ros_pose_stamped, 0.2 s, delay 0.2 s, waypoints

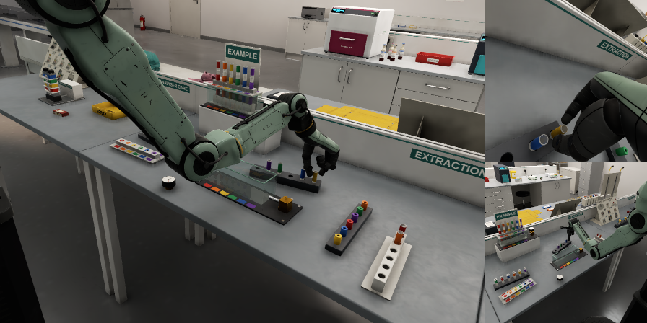R 755 -42 68, -1 0 -100, 88 -47 -1, 10, tips 20 36 149, 21 77 150, 8 52 89, -13 48 80. Base. Camera -93 -591 587, 61 65 -45, 74 -66 5
pose: {position: {x: 0.7554, y: -0.0424, z: 0.0680}, orientation: {x: -0.857, y: -0.515, z: 0.003, w: 0.002}}
gripper: {position: 0.0096}
thumb: {thumb_x: 0.0200, thumb_y: 0.0361, thumb_z: 0.1489}
index: {index_x: 0.0209, index_y: 0.0773, index_z: 0.1498}
middle: {middle_x: 0.0078, middle_y: 0.0523, middle_z: 0.0895}
ring: {ring_x: -0.0133, ring_y: 0.0481, ring_z: 0.0795}
base: {forward: 0.0000, left: 0.0000, turn_left: 0.000}

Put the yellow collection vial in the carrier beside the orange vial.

pose: {position: {x: 0.7557, y: -0.0423, z: 0.0633}, orientation: {x: -0.857, y: -0.515, z: 0.001, w: -0.001}}
gripper: {position: 0.0003}
thumb: {thumb_x: 0.0197, thumb_y: 0.0446, thumb_z: 0.1489}
index: {index_x: 0.0215, index_y: 0.0678, index_z: 0.1507}
middle: {middle_x: 0.0074, middle_y: 0.0525, middle_z: 0.0888}
ring: {ring_x: -0.0133, ring_y: 0.0481, ring_z: 0.0796}
base: {forward: 0.0007, left: 0.0000, turn_left: -0.001}
